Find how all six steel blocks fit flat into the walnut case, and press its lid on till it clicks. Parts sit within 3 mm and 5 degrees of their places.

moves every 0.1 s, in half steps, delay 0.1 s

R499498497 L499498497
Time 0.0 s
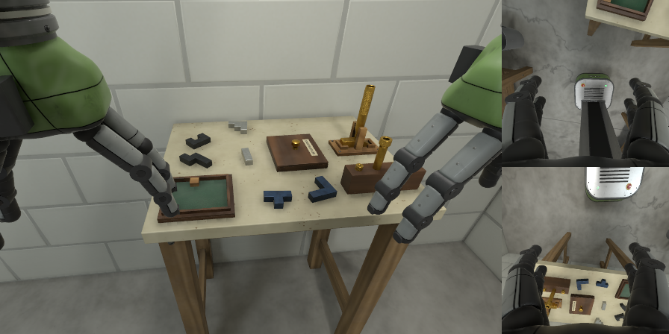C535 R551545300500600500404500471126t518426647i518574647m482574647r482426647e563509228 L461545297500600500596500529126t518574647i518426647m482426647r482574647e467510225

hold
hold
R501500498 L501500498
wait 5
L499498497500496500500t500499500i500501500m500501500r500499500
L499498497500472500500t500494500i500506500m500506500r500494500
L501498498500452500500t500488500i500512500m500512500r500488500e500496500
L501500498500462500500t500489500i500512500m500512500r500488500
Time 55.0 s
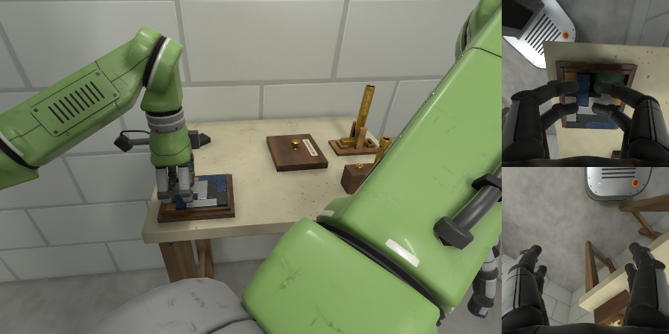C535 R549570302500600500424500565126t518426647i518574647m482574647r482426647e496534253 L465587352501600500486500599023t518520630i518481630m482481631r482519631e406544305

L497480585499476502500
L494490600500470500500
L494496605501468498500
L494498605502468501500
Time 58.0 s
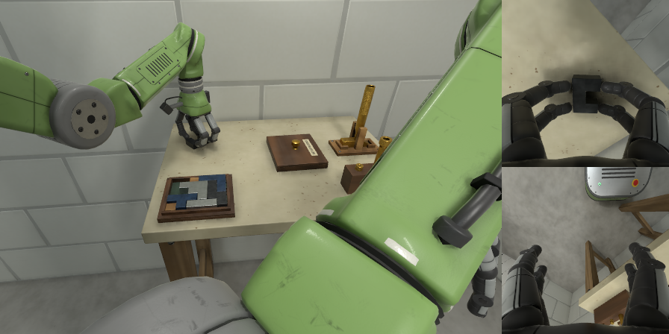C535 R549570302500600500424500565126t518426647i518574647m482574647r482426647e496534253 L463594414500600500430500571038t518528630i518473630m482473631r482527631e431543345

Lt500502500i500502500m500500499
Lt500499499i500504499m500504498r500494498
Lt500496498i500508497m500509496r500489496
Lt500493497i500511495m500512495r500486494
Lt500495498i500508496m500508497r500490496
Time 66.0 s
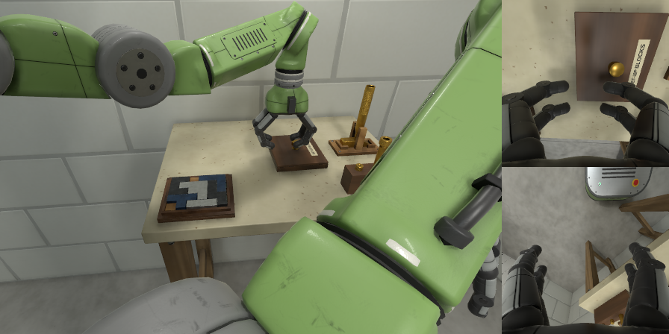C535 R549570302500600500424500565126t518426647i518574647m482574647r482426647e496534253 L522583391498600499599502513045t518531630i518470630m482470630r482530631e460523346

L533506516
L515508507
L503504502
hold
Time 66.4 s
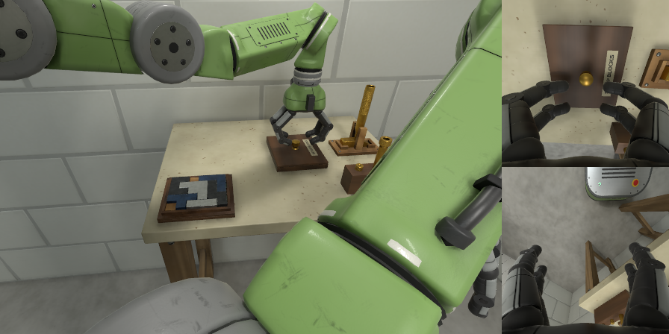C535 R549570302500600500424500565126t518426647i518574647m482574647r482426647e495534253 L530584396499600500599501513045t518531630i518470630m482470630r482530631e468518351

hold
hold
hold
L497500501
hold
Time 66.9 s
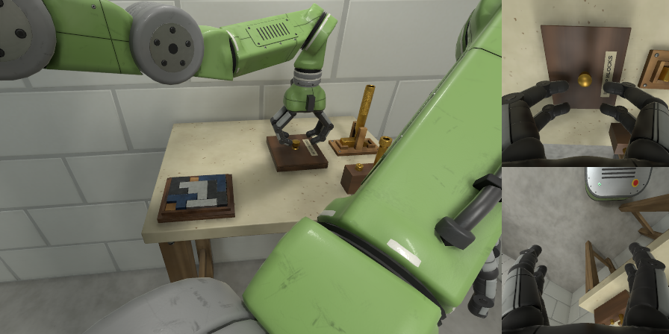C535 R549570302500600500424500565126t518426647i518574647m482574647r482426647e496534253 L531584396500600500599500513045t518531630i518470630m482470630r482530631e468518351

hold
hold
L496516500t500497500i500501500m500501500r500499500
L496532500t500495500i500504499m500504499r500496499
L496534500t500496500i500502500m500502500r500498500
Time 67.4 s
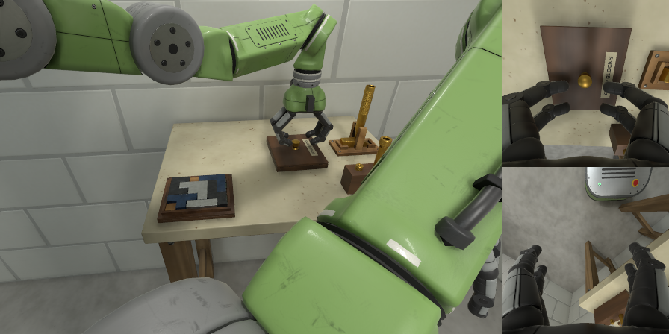C535 R549570302500600500424500565126t518426647i518574647m482574647r482426647e496534253 L530585396500600500599500513044t518530630i518470630m482470630r482530631e468519351

L497524501t500499500i500502500m500502500r500497499
L497512501t500497499i500506498m500506498r500493498
L498502499t500501500i500501500m500501500r500499500
Lt500498499i500505499m500505499r500495499
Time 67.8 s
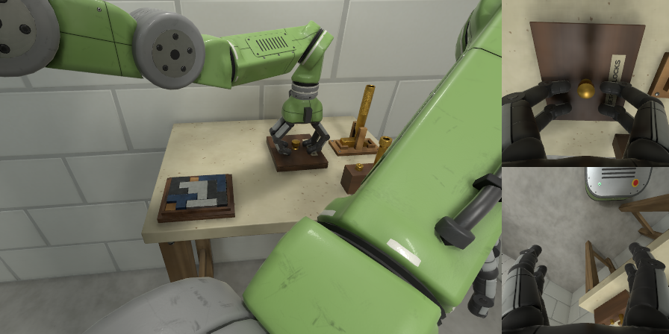C535 R549570302500600500424500565126t518426647i518574647m482574647r482426647e496534253 L530591397500600500599500513037t518526630i518474630m482473630r482526630e468520351

Lt500501501i500498502m500499502r500502502
Lm500499501r500502501
hold
Lt500495500i500505500m500505500r500495500
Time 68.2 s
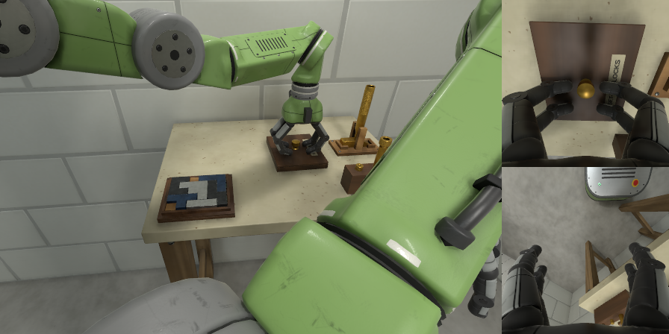C535 R549570302500600500424500565126t518426647i518574647m482574647r482426647e496534253 L530591396500600500599500513035t518526631i518475631m482475630r482525631e468520351

Lt500494500m500505500r500495500
Lm500505500r500495500
Lt500497500i500505500m500505500r500495500
Li500505500m500505500r500495500
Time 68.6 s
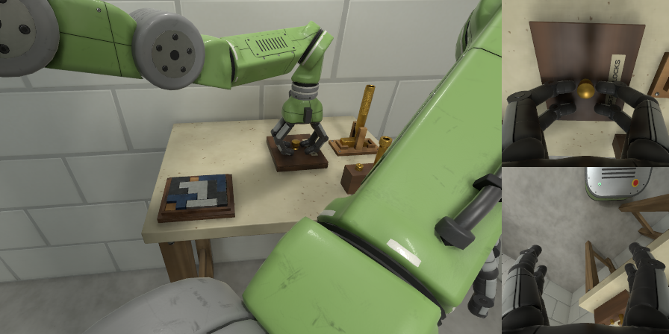C535 R549570302500600500424500565126t518426647i518574647m482574647r482426647e496534253 L530591396500600500599500513025t518520631i518480631m482480630r482521631e468520351

Lt500498500i500505500m500505500r500495500
Lt500497500i500505500m500505500r500495500
Lt500496500i500500499m500505500r500495500
Lt500501500i500499500m500505500r500495500
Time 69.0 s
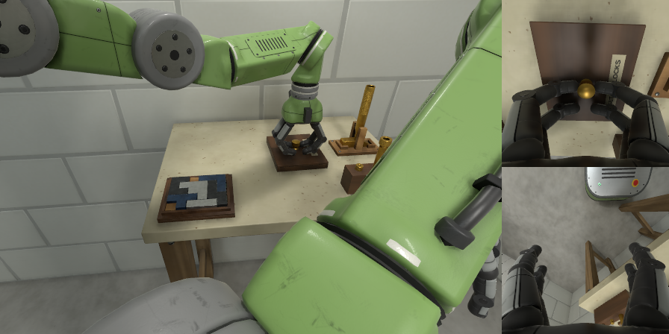C535 R549570302500600500424500565126t518426647i518574647m482574647r482426647e496534253 L530591396500600500599500513019t518518631i518483631m482486631r482515631e468520351

Lm500505500r500495500
Lm500505500r500495500
Lm500505500r500495500
Lm500505500r500495500
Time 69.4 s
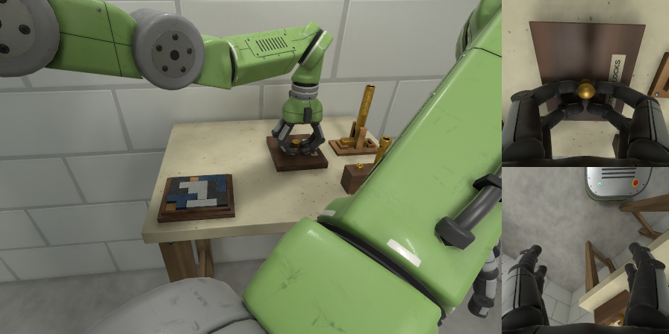C535 R549570302500600500424500565126t518426647i518574647m482574647r482426647e496534253 L530591396500600500599500513021t518519631i518482631m482491631r482509631e468520351

Lt500496499i500503499m500502499r500498499
Lt500493497i500508496m500505496r500494496
Lt500490496i500512494m500509493r500490493
Lt500492497m500509495r500491495
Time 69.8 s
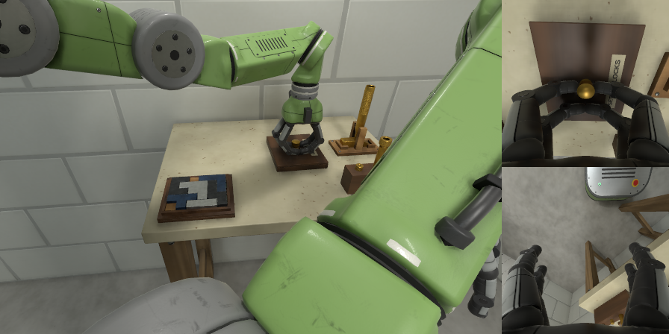C535 R549570302500600500424500565126t518426647i518574647m482574647r482426647e496534253 L530591396500600500599500513017t518517630i518483630m482494630r482506630e468520351

L498494499i500511495r500491495
L495486497498498499500t500493497i500512495m500509495
L492476495498494499500
L481470486500484500500
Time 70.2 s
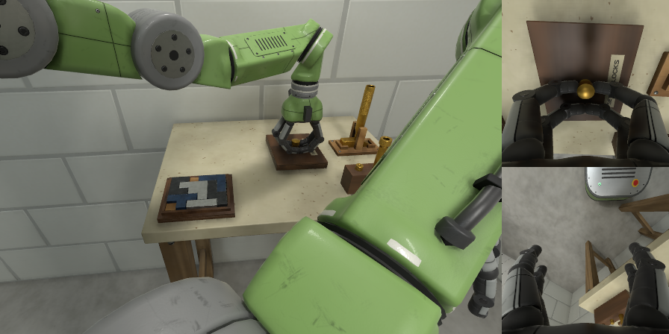C535 R549570302500600500424500565126t518426647i518574647m482574647r482426647e496534253 L530590396500600499599500514016t518516631i518484630m482494630r482506630e468520351

L461466471502470501500i500512494m500510494
L442468457500456500500t500492495r500490494
L430472449500444500500
L425478446499438502500
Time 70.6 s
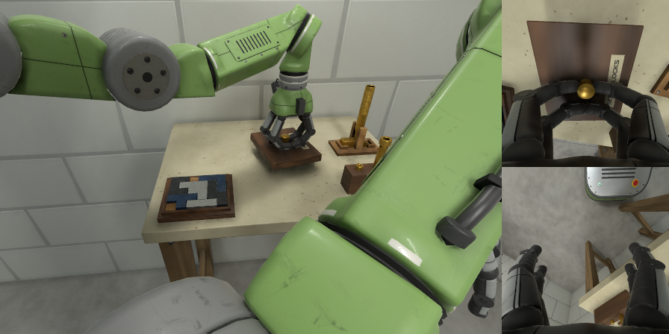C535 R549570302500600500424500565126t518426647i518574647m482574647r482426647e496534253 L521583389501600500592499539016t518516631i518484631m482494630r482506630e460526345

L424482444498438503500
L424486444498438503500
L424492444498438503500
L424496444498438503500
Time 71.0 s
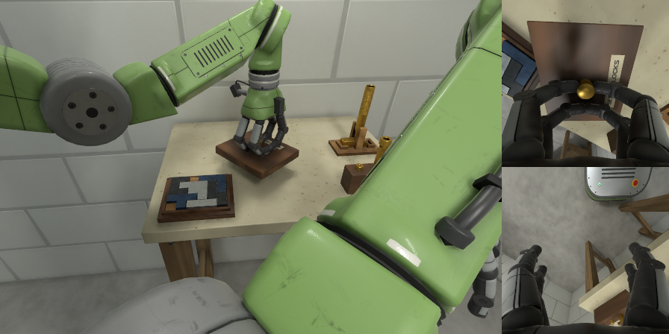C535 R549570302500600500424500565126t518426647i518574647m482574647r482426647e496534253 L505580378501600501565499576016t518516631i518484631m482494630r482506630e445533334

L424500444499436502500
L424504444499436502500
L424508444496438502500
L430508447496442502500
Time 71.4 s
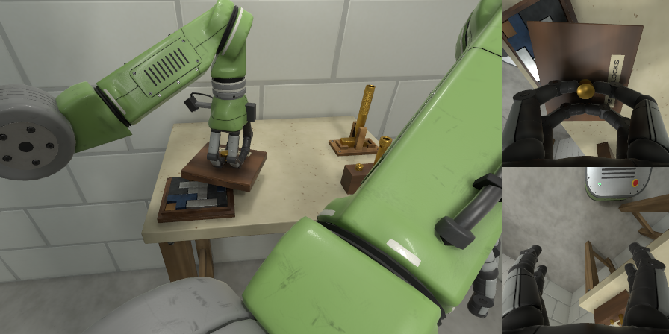C535 R549570302500600500424500565126t518426647i518574647m482574647r482426647e496534253 L489580366501600501524499597016t518516631i518484631m482494630r482506630e430539323

L437508454498448503500
L453512466499462502500
L474516481499478502500
L489514491
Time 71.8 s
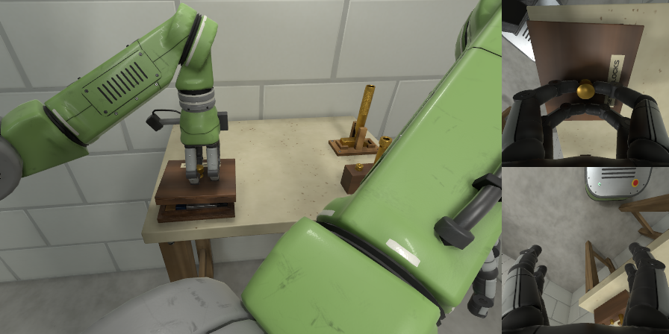C535 R549570302500600500424500565126t518426647i518574647m482574647r482426647e496534253 L478582357501600500492500600016t518516631i518484631m482494630r482506630e418542314

L496508495499498502500
hold
hold
hold
L497504501
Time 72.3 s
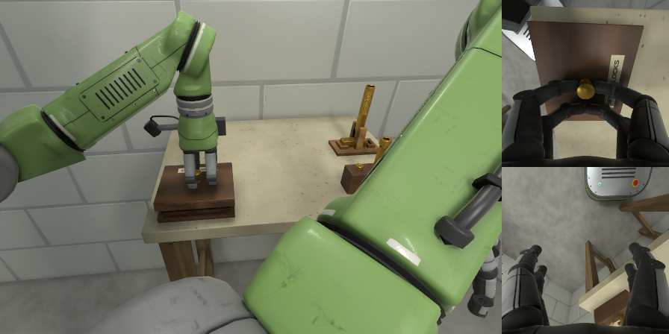C535 R549570302500600500424500565126t518426647i518574647m482574647r482426647e496534253 L477584357500600500489500599016t518516631i518484631m482494630r482506630e417543313

L496512502
L497514501
L498514499
L498516499
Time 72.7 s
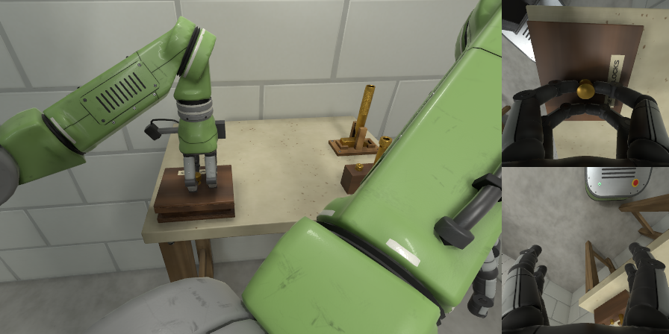C535 R549570302500600500424500565126t518426647i518574647m482574647r482426647e496534253 L477586357500600499489501599016t518516631i518484631m482494630r482506630e417544313

L498518499500498500500
L498518499
L498518499
L498518499
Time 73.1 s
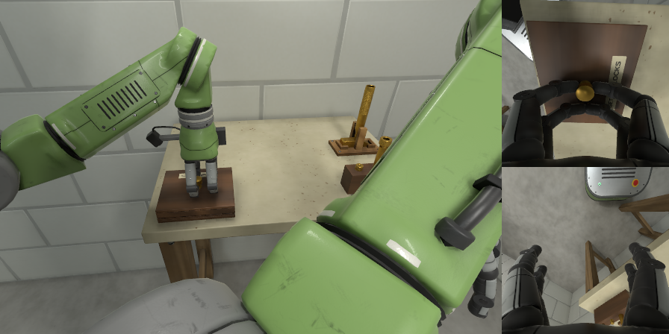C535 R549569301500600500424500565126t518426647i518574647m482574647r482426647e496534253 L477589357501600500488500599014t518514629i518485629m482494629r482506629e416546313

hold
hold
L497508501
L497502501
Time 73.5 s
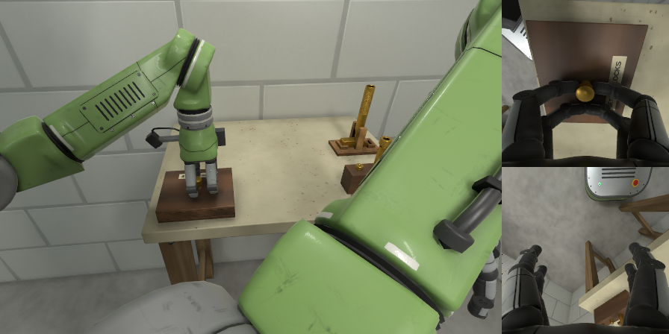C535 R549569301500600500424500565126t518426647i518574647m482574647r482426647e496534253 L477589357501600500489500599014t518514629i518485629m482494629r482506629e416546313

L497498501
L498494499
hold
Lt500492497i500512494m500511494r500489494
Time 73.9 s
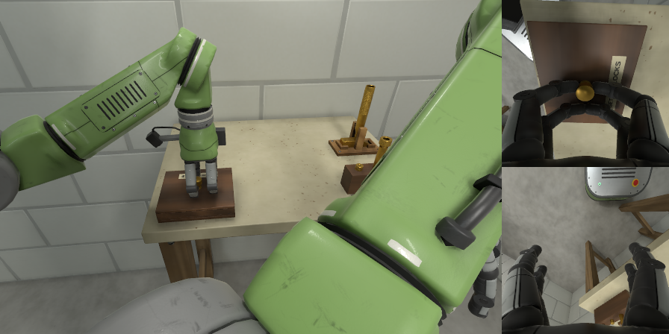C535 R549570302500600500424500565126t518426647i518574647m482574647r482426647e496534253 L477589357500600500489500599014t518515630i518485630m482494629r482506630e416546313

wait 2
Lt500494497i500510495m500508495r500492495
Lt500498499i500504499m500503499r500497499
Lt500501500i500500499m500499500r500501500
Lt500502500i500499500
Lt500502499i500499499m500498499r500502499
Lt500502499i500498499m500498499r500502499
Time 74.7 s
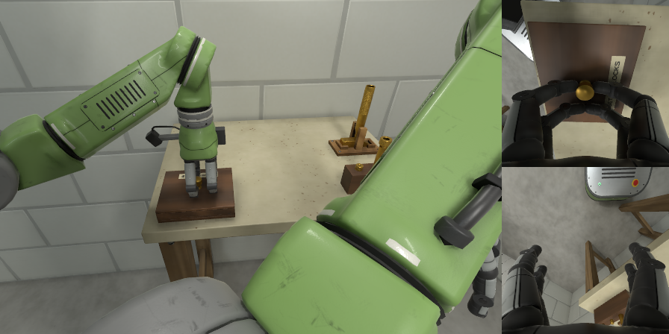C535 R549570302500600500424500565126t518426647i518574647m482574647r482426647e496534253 L476589357500600500489500599018t518516631i518483631m482493630r482507630e416546313

Lt500505500i500495499m500493500r500507500
Lt500510501i500488500m500484501r500516501
L498500499m500483501r500516501
Lt500505501i500494500
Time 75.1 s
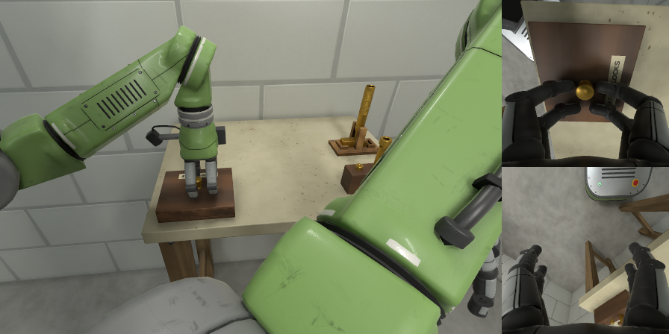C535 R549570302500600500424500565126t518426647i518574647m482574647r482426647e496534253 L477589357500600500489500599033t518524631i518475631m482483630r482517630e416546313

Li500500499r500506500
Li500503500
hold
Lt500500499
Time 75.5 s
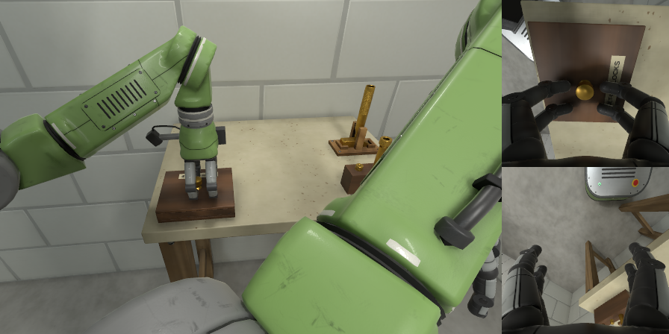C535 R549570302500600500424500565126t518426647i518574647m482574647r482426647e496534253 L477589357500600500489500599038t518527631i518473630m482474631r482526631e416546313

L498498499
L498488499
L498470499
L498440499
L498418499
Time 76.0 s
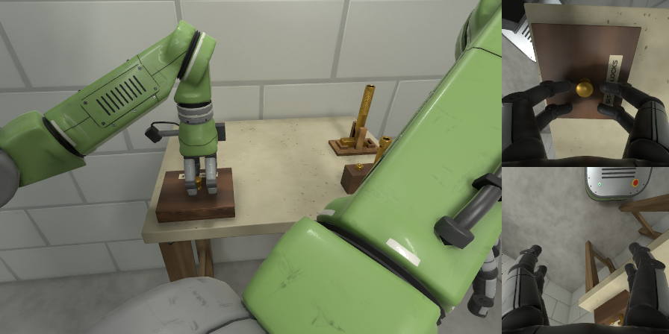C535 R549570302500600500424500565126t518426647i518574647m482574647r482426647e496534253 L477586357500600500489500599036t518526630i518474631m482474631r482526631e417544313

L501426498
L501450498
L498476499
hold
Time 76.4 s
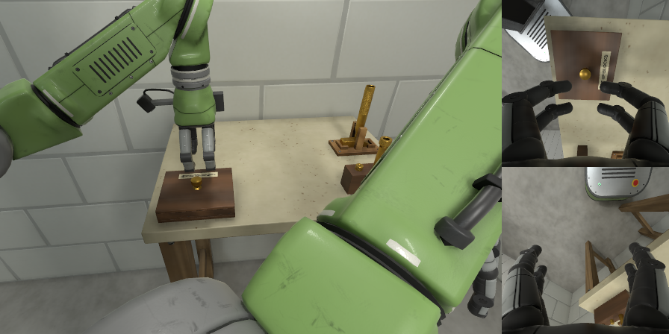C535 R549570302500600500424500565126t518426647i518574647m482574647r482426647e496534253 L477571357501600500489500599036t518526630i518474631m482474631r482526631e418536314

hold
hold
hold
hold
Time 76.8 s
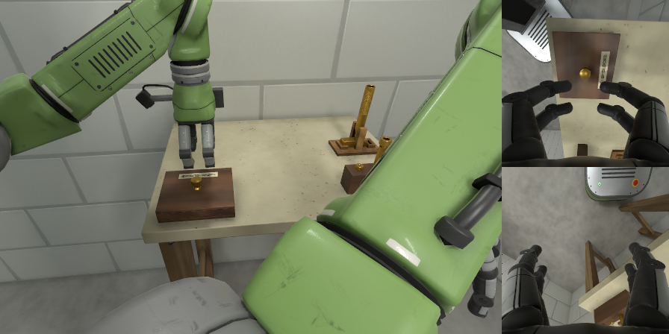C535 R549570302500600500424500565126t518426647i518574647m482574647r482426647e496534253 L477571357500600500489500599036t518526630i518474631m482474631r482526631e418535315

L498498499
hold
hold
hold
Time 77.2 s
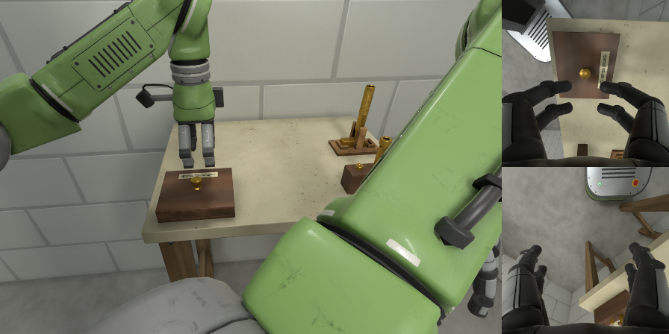C535 R549570302500600500424500565126t518426647i518574647m482574647r482426647e496534253 L477570357500600500489500599036t518526630i518474631m482474631r482526631e418535315

done
